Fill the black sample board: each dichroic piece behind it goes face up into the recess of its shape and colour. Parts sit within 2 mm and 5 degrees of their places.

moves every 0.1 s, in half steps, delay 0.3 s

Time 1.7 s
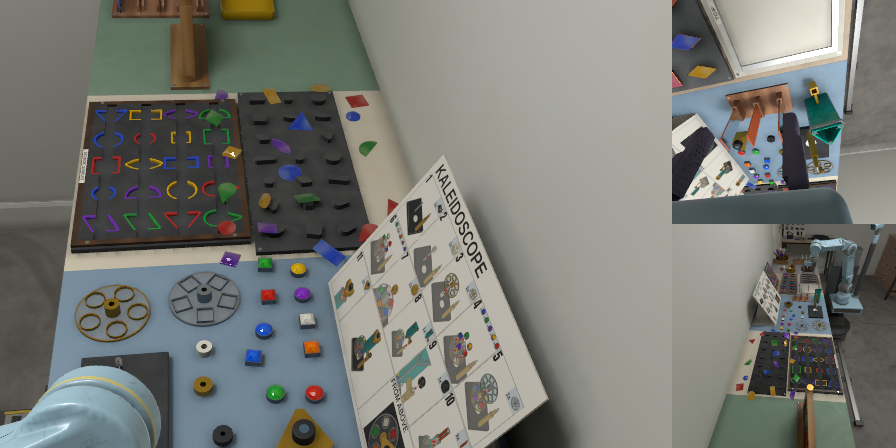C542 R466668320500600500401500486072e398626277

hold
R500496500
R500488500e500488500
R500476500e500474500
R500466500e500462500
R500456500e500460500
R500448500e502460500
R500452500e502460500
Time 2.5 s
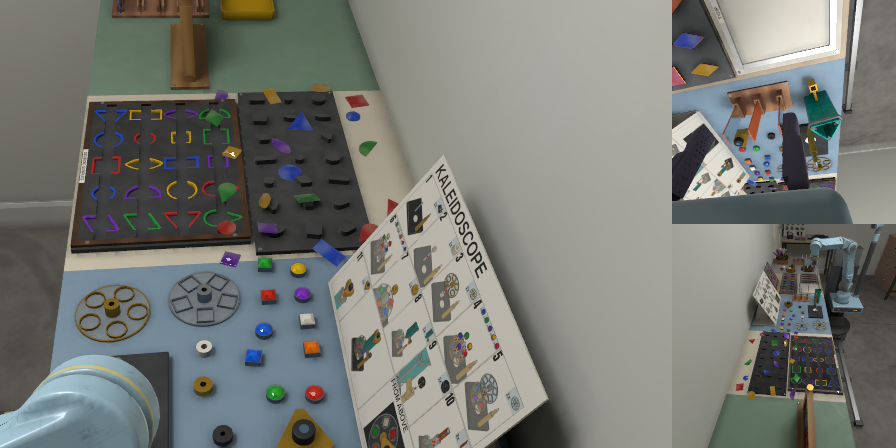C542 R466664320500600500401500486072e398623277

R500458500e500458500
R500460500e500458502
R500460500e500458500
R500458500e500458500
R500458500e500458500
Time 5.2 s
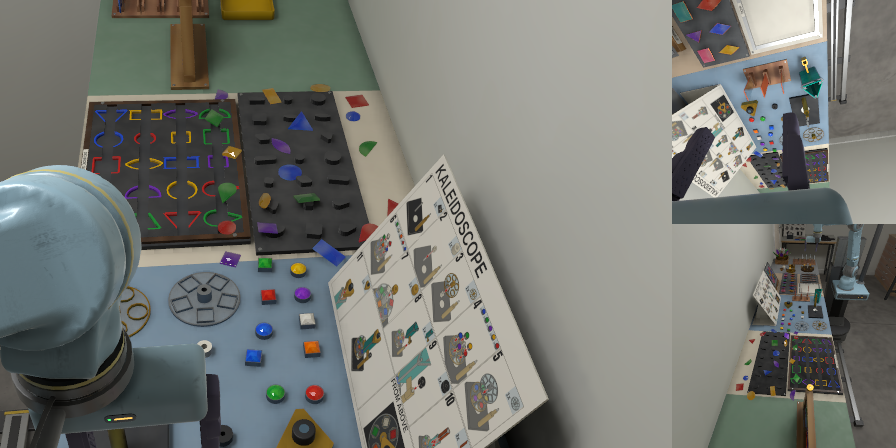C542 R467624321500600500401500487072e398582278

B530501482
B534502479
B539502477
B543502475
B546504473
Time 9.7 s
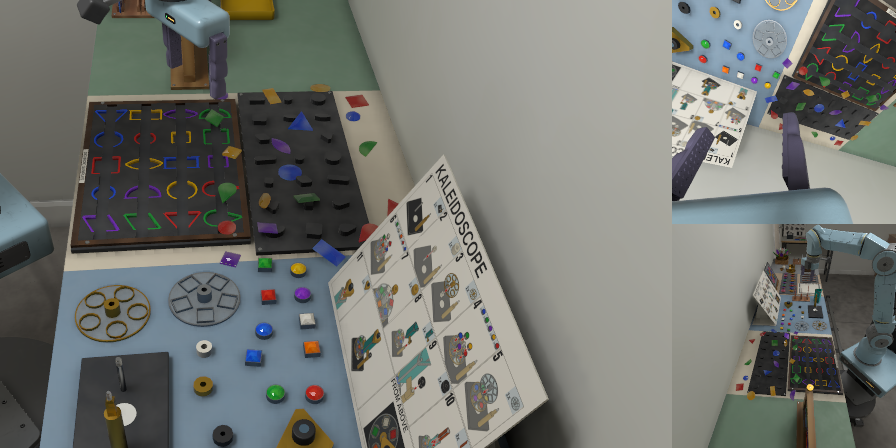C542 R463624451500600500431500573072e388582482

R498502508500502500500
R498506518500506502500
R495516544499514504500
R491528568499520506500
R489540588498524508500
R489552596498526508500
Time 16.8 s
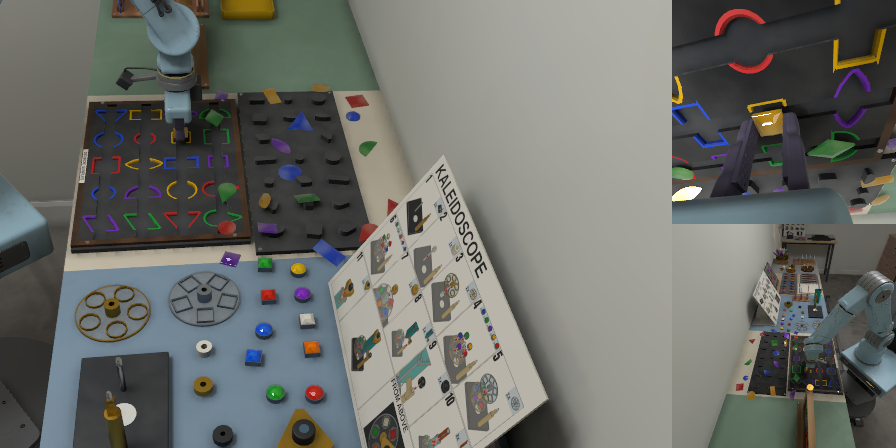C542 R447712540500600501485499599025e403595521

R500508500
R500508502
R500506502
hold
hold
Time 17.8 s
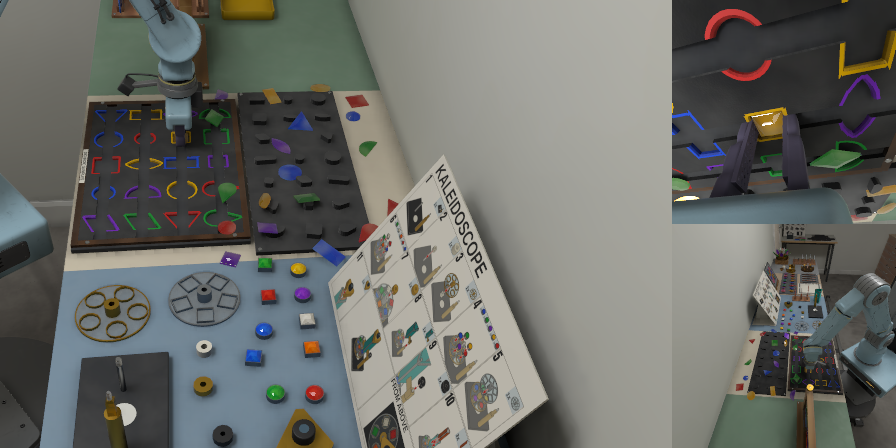C542 R447716540499600501486499599028e406597522

R502462502
R507460506500512500505
R519468514498528500500
R534482532498548500500
R551496550500570500500
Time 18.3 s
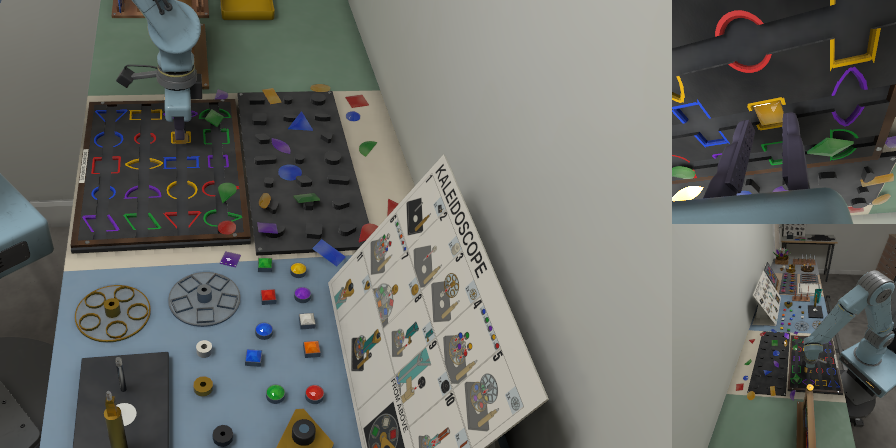C542 R447710541499600501486499599029e402595521

R557508557500580500500
R558514555500578500500
R544512542500564500500
R526508524500540500500
R512504511500520500500
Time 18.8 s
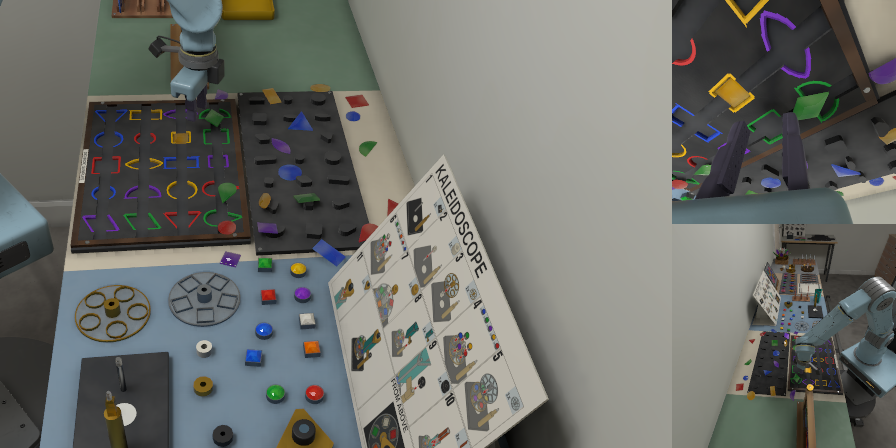C542 R458706550500600500536500593034e402599530

hold
hold
hold
hold
R500512500502500498500
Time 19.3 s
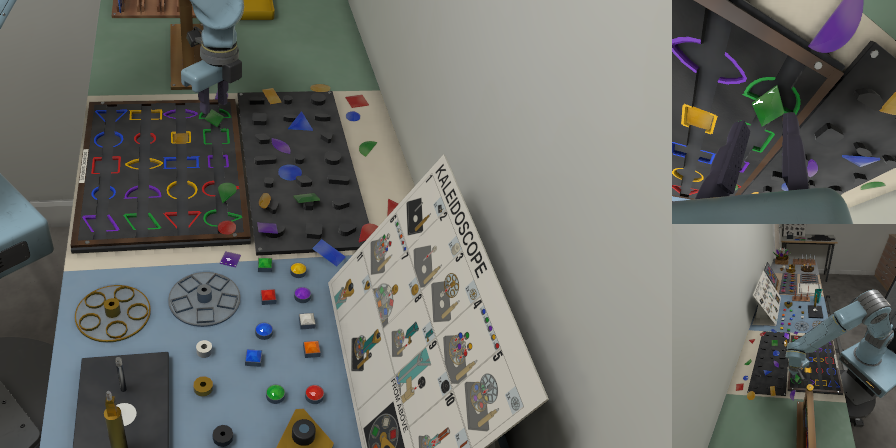C542 R465708557499600500566500575034e405605538

R500522500
R500524500
R500520500
R500516500
R500510500
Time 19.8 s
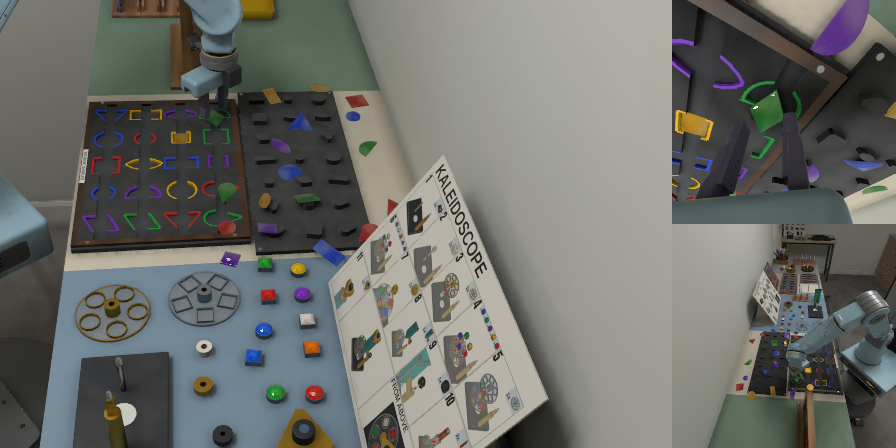C542 R465711557500600501566499575034e406606538

R500504500
R500502500
R500502500500500500493
hold
hold
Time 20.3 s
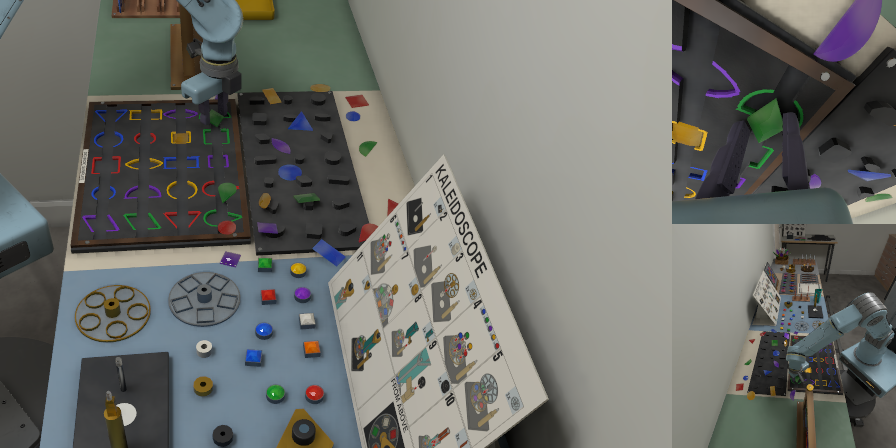C542 R465714557500600501566499575034e407608539

R502500500500500500494
hold
hold
hold
hold
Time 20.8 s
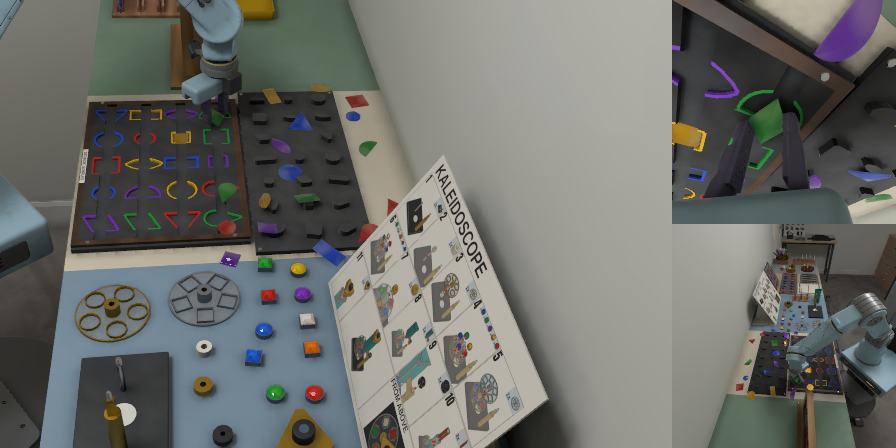C542 R465714557500600501566499575029e407608539

R500492500
R498486500
R498480498
R496478489500496500500
R487482464500486500500
R477490436500476500500
R469496407500468500500
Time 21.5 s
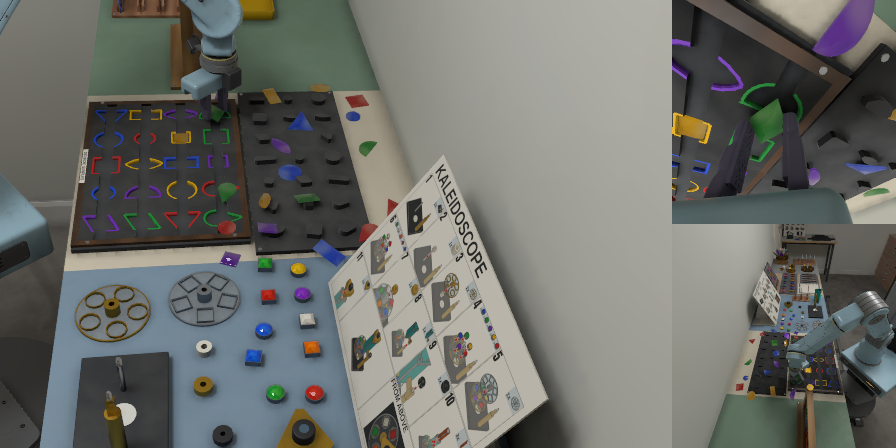C542 R465711556500600501565499576029e406607538

R463498388500464500500
R460500381500464500500
R458500380498462500500
R459500379498462500500
R461500379500462502500
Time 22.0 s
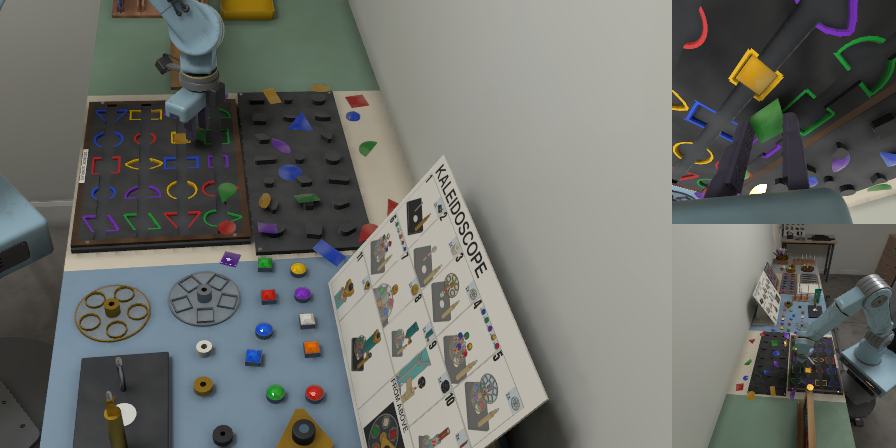C542 R457709534500600502543498590029e405597524

R461504379500462502500
R460508383498462500500
R462510392498464500500
R467510405500468500500
R479508436500478500500
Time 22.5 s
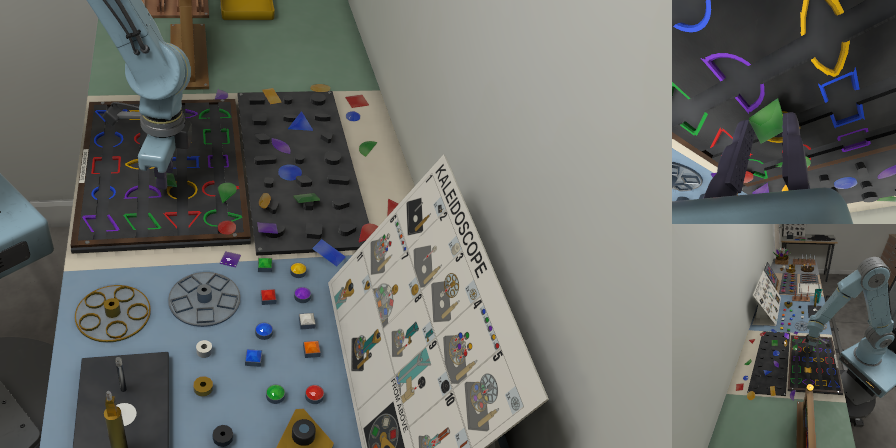C542 R445710501500600501508499600029e403590502

R489506467500488500500
hold
R498502498500498500500
hold
hold
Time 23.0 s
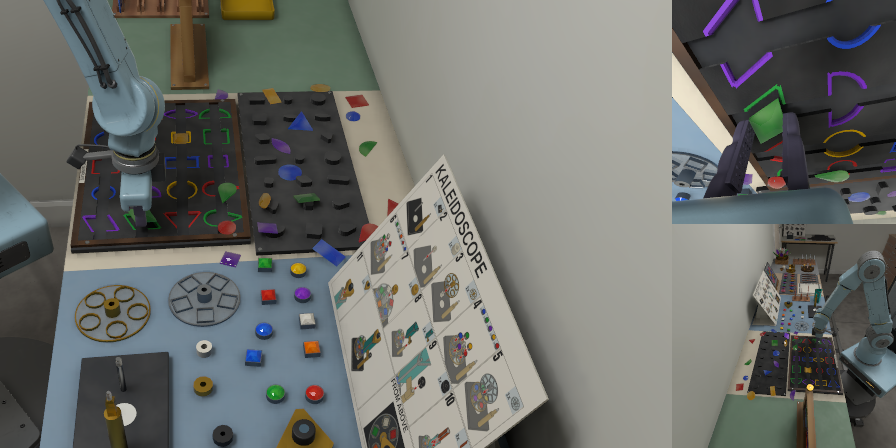C542 R439712483500600501487499599029e403588489

R500506500
R500512500
R500512500
R500510500
R500510500
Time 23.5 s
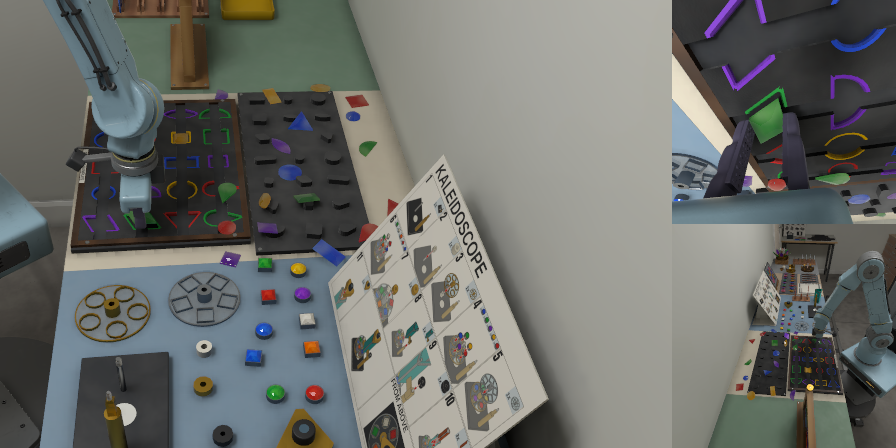C542 R439713483500600501486499599029e404588488

R500510502
hold
hold
hold
R500500500498500500510
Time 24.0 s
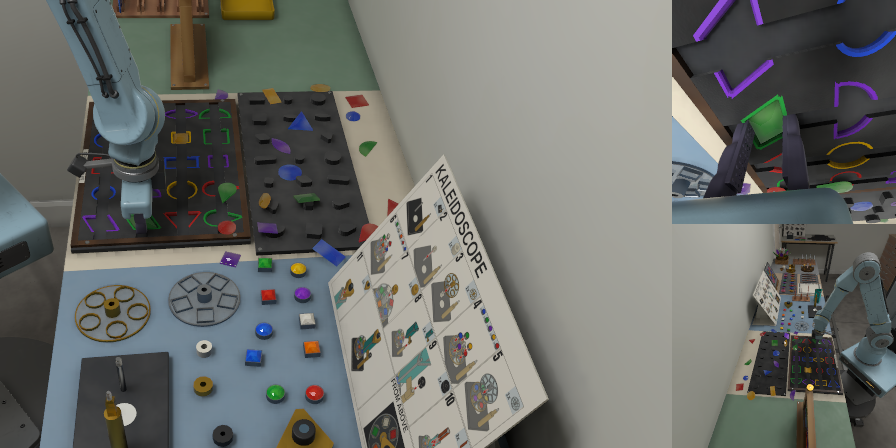C542 R439716483500600501486499599029e407590488

R500500500500500500504
hold
R500500500500500500500
hold
hold
hold
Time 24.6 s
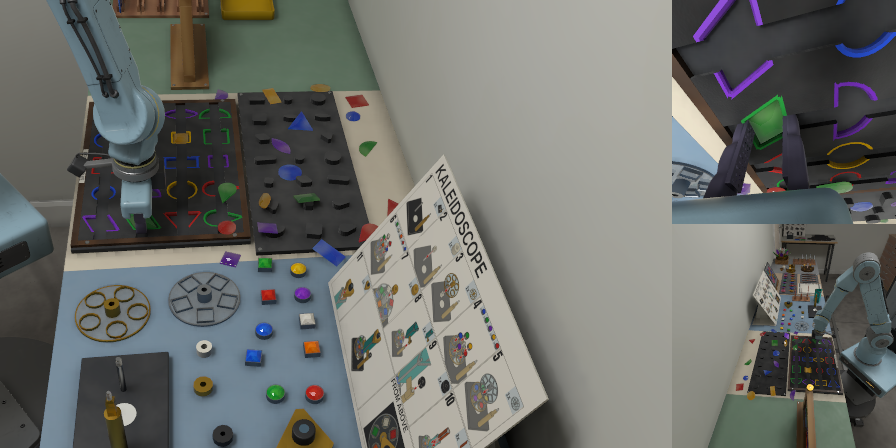C542 R439716483500600501486499599029e407590488

R500490500
R500480500
R502468500
R508460500
R529464498500496500500
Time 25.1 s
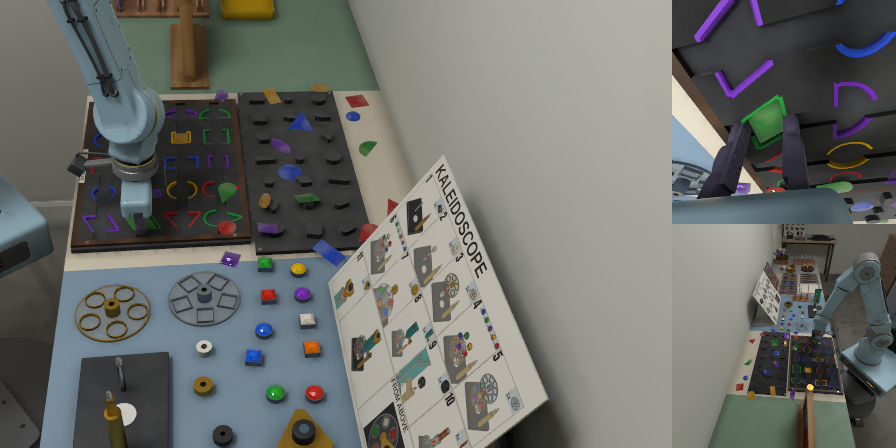C542 R439715483500600501486499599033e406589488

R554474497500492500500
R587490496500488502500
R610502495500486500500
R613510496500486500500
R599512495500488500500
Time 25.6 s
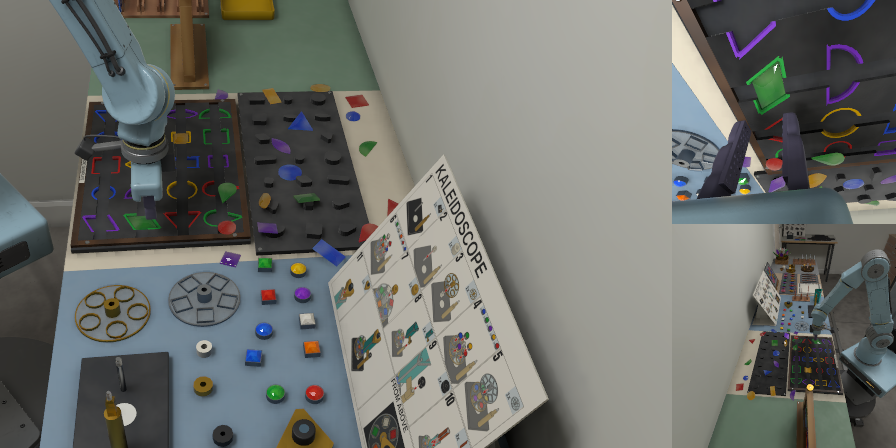C542 R445706483500600501483499599033e401587489

R566510496500492498500
R535508497500494498500
R512504501
hold
R500498500
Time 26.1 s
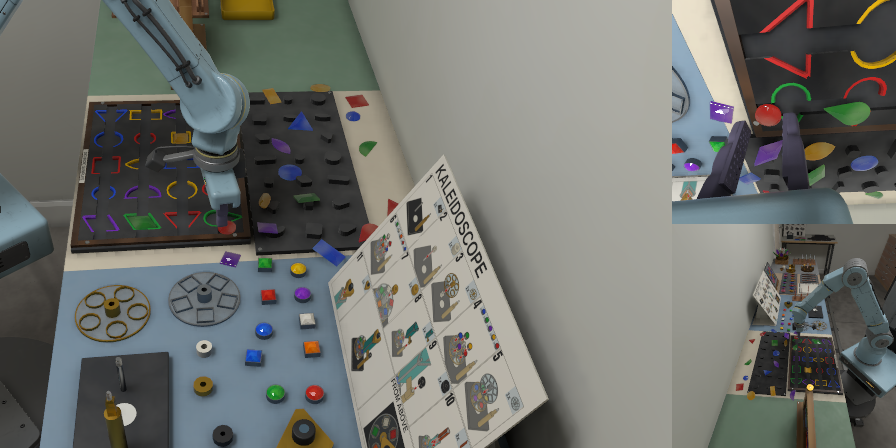C542 R471708481499600501472499596033e417596489

hold
R500502500
R500510500
R498520500
R498524498
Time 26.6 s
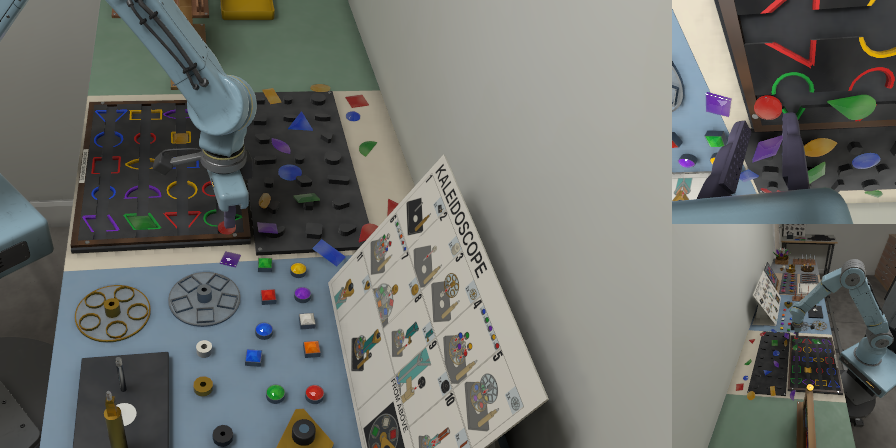C542 R473708481500600501471499596033e418597488

R500520500
R500514500
R500510500
hold
hold
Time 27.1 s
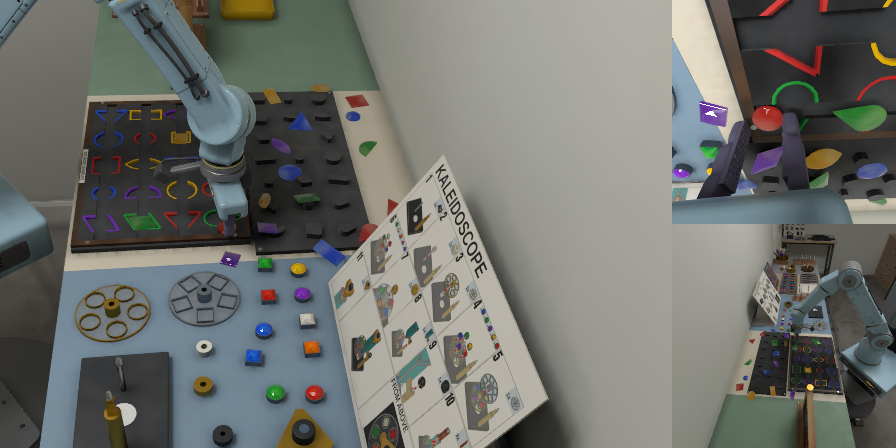C542 R473713481500600501471499596033e421599488

R500500500500500500493
hold
hold
R500500500500500500495
hold
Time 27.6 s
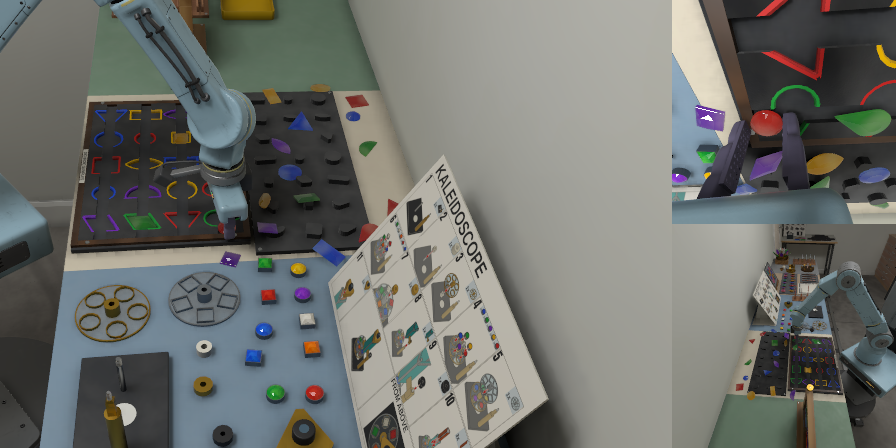C542 R473714481500600501471499596032e422600488

hold
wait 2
R500494500
R500488500
R497480503
R494478509500502500500
